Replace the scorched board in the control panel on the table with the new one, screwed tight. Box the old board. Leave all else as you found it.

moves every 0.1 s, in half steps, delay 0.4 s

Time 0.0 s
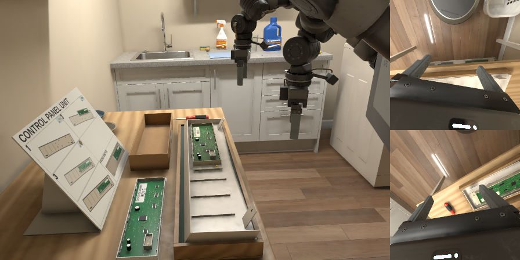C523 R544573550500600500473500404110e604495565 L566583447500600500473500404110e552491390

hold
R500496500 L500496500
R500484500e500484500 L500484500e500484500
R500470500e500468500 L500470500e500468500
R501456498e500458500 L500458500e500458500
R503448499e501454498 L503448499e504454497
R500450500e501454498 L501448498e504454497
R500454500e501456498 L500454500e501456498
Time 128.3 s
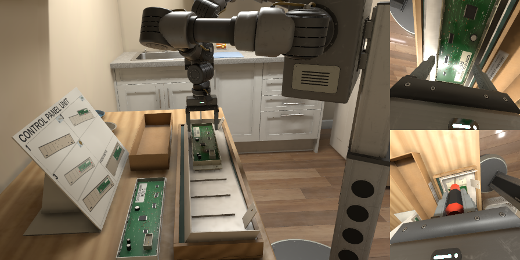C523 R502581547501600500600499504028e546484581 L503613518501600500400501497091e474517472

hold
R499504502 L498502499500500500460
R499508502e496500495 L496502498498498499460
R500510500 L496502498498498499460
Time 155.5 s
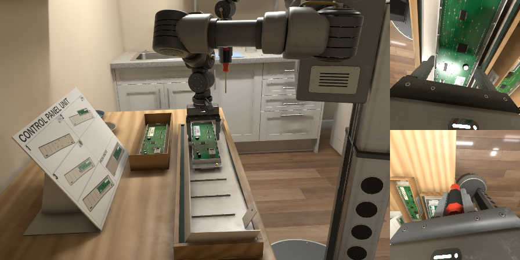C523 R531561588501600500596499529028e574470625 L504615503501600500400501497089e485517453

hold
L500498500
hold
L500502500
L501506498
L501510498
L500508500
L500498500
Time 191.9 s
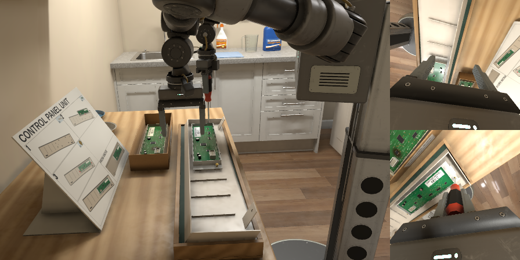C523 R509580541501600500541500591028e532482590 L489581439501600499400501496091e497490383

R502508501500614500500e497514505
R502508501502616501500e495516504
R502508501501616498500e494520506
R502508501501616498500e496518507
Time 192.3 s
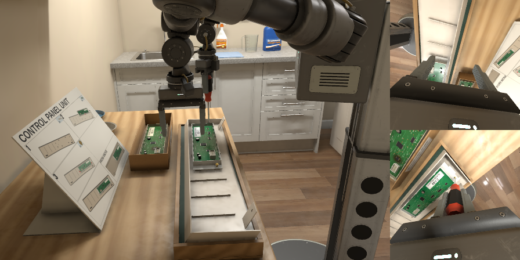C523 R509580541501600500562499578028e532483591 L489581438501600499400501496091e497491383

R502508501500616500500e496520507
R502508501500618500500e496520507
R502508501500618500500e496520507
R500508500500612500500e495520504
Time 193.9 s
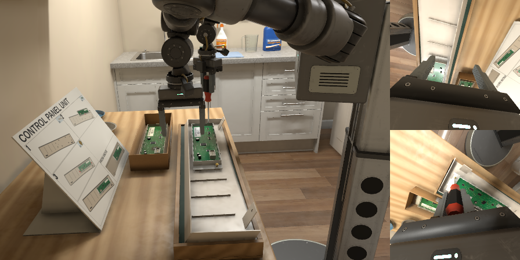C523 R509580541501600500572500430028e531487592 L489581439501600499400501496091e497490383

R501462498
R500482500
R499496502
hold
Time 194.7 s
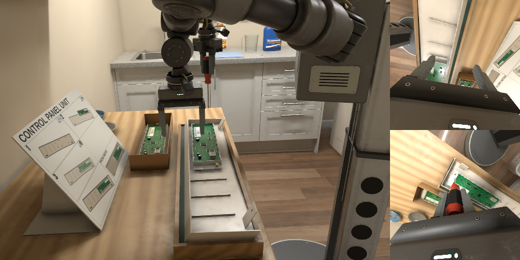C523 R509562541501600500572500430028e538472591 L489581439501600499400501496091e497490383

R499500497 B500500545
R499498493 L501502494 B500500556
R499498493500498500500 B500500564
L502500496 B500500568
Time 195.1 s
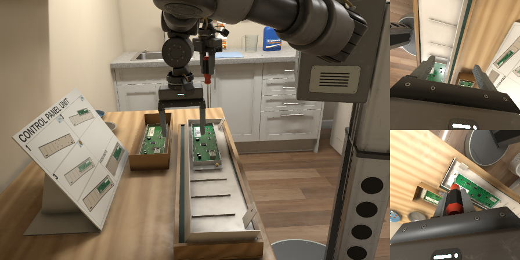C523 R508562539501600500573500432028e534472589 L490581436501600499400501494091e501490378

B500500567
L502498501 B500500562
B500500554
B500500541
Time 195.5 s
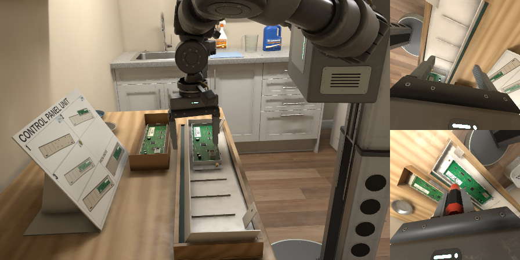C523 R500562519501600500585500447028e515473572 L501581415501600500403501476091e523491359

B500500526
R500500504 L497498505
R501500507
hold
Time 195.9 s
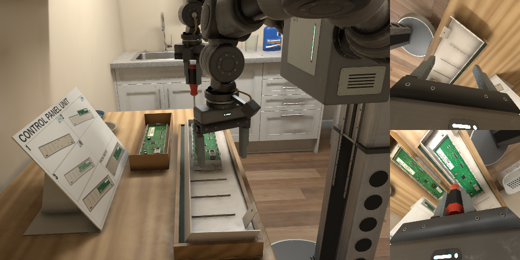C523 R496562500501600500592500461028e504473558 L514581398501600500408501461091e541491348

hold
hold
R502498496500496500500 L503500495
R504500493500478500500 L509500482
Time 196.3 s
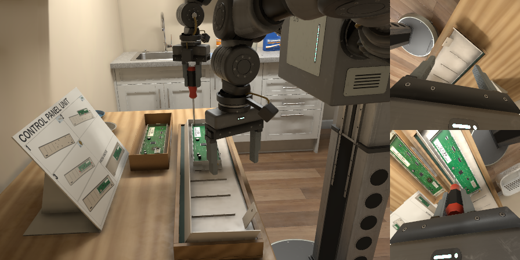C523 R495562495501600500594500466028e501473554 L518581394501600500410501456091e547490346

R506502489500454500500 L514500469
R507502483500434500500 L520502458
R510502478500418500500 L522502455
R511504474500406500500e505488473 L519500460
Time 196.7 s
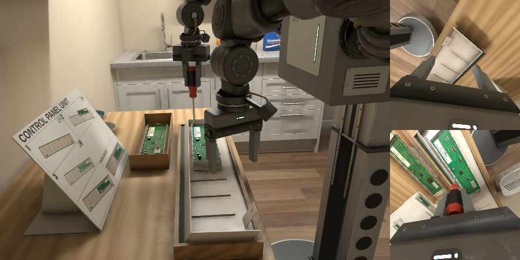C523 R496562495501600500595499469028e501473553 L518581393501600500410501457091e549491344

R510504473498398499500e507486470 L514500469
R510504473498396499500e506488472 L508500484
R510504473497396501500e506492467
R511504474499394502500e507490470
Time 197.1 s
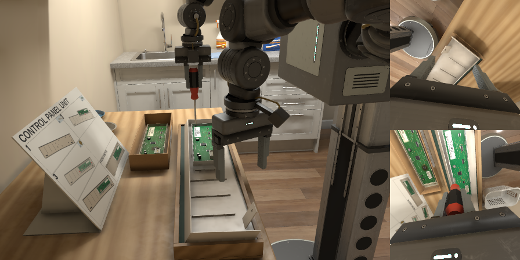C523 R497563492501600500599499513028e501472550 L522581385501600500410501457091e555493339

R511504474500394500500e508490468
R512504473498394499500e508490468
R512504470498394499500e508492468
R511504472498394499500e511490467
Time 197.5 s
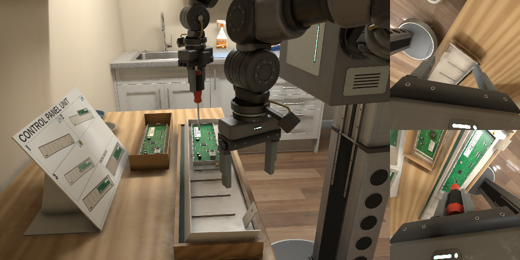C523 R500564485501600500553500585028e503469541 L524581381501600500410501457091e559494337

R510504473500394500500
R511504474497394501500
R512504473497394501500
R511504474500394500500e516488466
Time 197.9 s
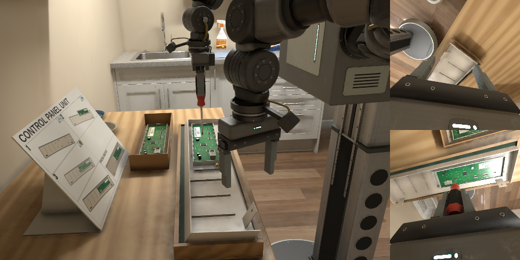C523 R502565479501600500475500597028e505467534 L524581381501600500410501457091e559494337

R510504473500394500500e520486463
R511504472498394499500e518488466
R512504473498394499500
R512504473498392499500
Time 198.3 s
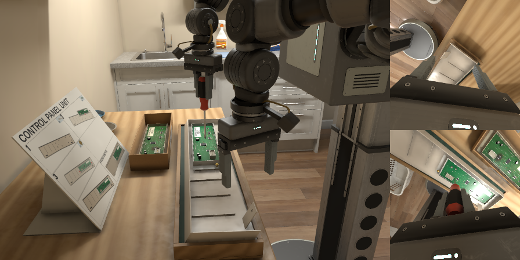C523 R505567473501600500413500549028e508465527 L524581381501600500410501457091e559494337

R511504474498394499500
R511504472498394499500
R511504472498394499500e527488462
R510504473499396502500e519496469
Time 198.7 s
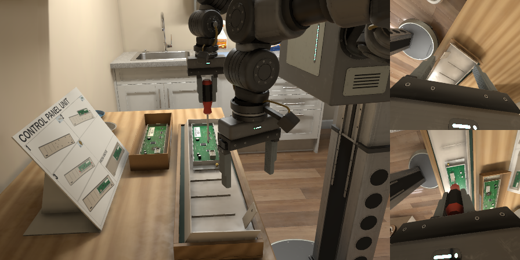C523 R507568467501600500405501470028e512463519 L524581381501600500410501457091e559494337

R511502474499400502500e508506477
R511504479498412499500e508504477
R507504483498426499500
R506502485500442500500
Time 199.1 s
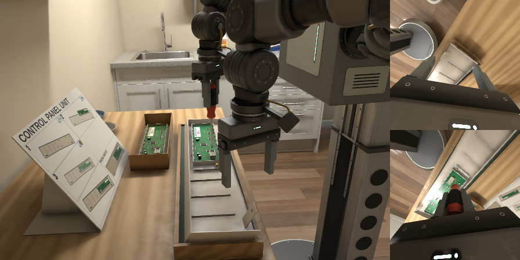C523 R509569461501600500455501411028e516461512 L524581381501600500410501457091e559494337

R506500489500456500500
R503500495500476500500
hold
hold
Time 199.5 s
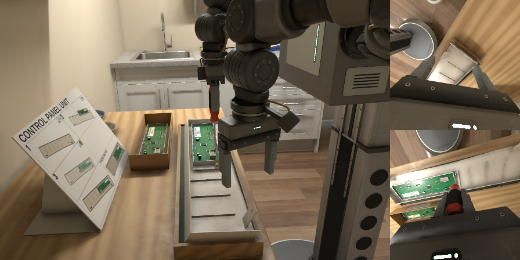C523 R511570456501600500517500401028e519461508 L524581381501600500410501457091e559494337

hold
hold
hold
R503518499
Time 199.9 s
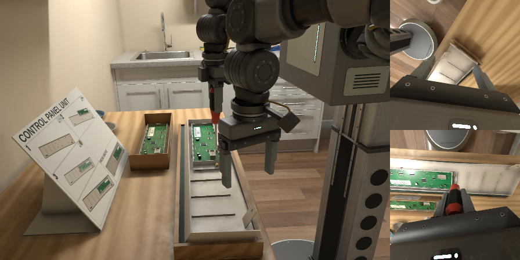C523 R512570455501600500531500405028e520461507 L524581381501600500410501457091e559494337

R504534500
R504538502
R502530501
R502522501
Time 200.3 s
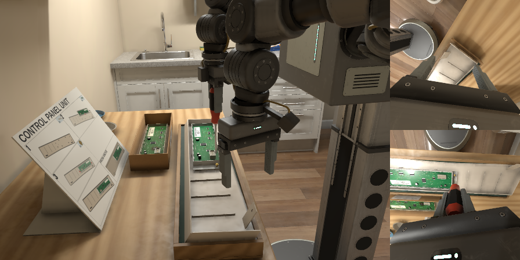C523 R512570455501600500531500405028e520461507 L524581381501600500410501457091e559494337

R502514501500506500500e482522504 L502500501
R502508501500548500500e473528513
R500506500500592500500
R498506499499612497500
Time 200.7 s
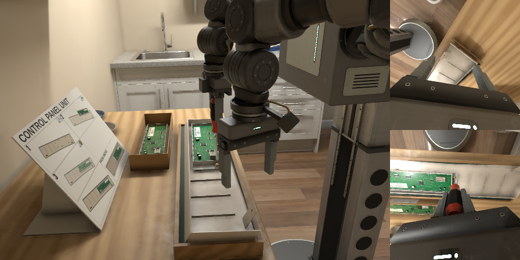C523 R513578455501600500531500405028e517466504 L524581381501600500410501457091e559494337

R498506499499616497500
R500506500500616500500
R500506500500616500500
R500506500498618499500
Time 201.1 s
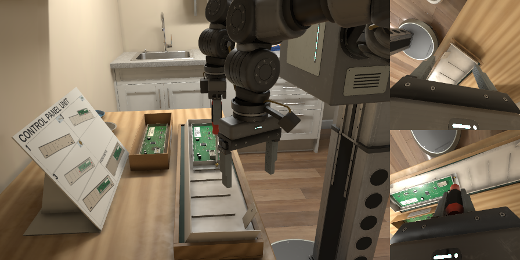C523 R513579455500600501475501403028e512472506 L524581381501600500410501457091e559494337

R498506499498618499500
R498506499500618500500e484524509
R498506499500618500500
R500506500500616500500
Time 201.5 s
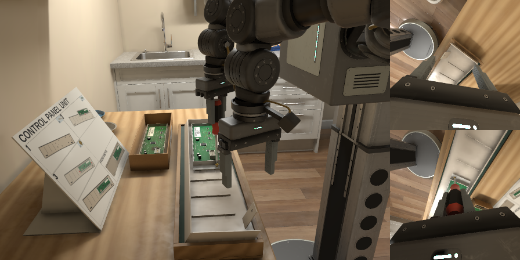C523 R512579455500600501410501456028e508477509 L524581381501600500410501457091e559494337

R499506502500618500500
R499506502498618499500
R499506502500616500500e490518506
R500506500500618500500
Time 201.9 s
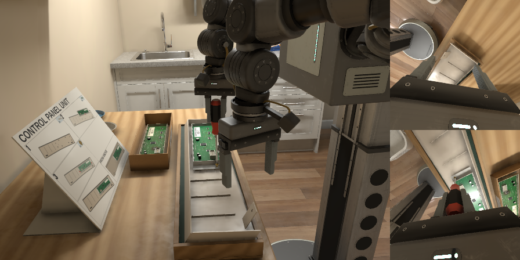C523 R512579455501600501409500541028e504482510 L524581381501600500410501457091e559494337

R500506500500618500500e491518504
R500506500500616500500
R500506500500616500500e494516503
R500506500500618500500e500502500
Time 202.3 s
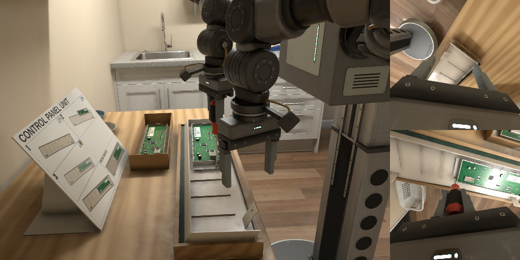C523 R512579456501600500474500596028e502486512 L524581381501600500410501457091e559494337

R500506500500616500500e500500500
R502506501500616500500e497508501
R502506501500618500500e500500500
R500506500500618500500
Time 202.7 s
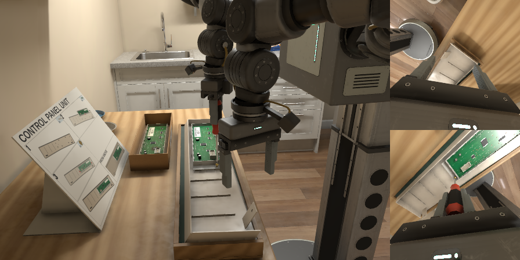C523 R512579456501600500557499582028e501488512 L524581381501600500410501457091e559494337

R500506500501618498500e499504497
R500506500501616498500e501500498
R501506498500610500500
R503506499500570500500
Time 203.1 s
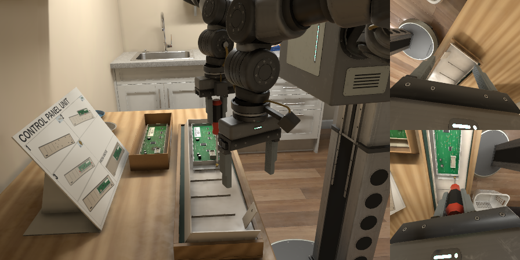C523 R513579456501600500600499509028e501488512 L524581381501600500410501457091e559494337

R500506500
hold
hold
R500500500
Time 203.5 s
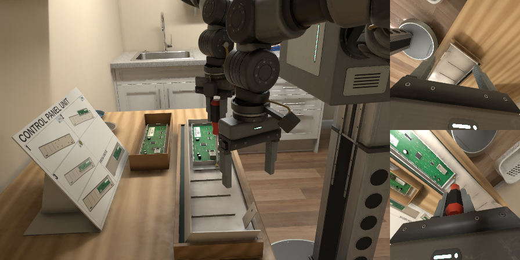C523 R513579455500600500582500443028e501489512 L524581381501600500410501457091e559494337

R500496500500494500500
R500494500500454500500
R502496501500408500500e510474498
R501498503498388499500
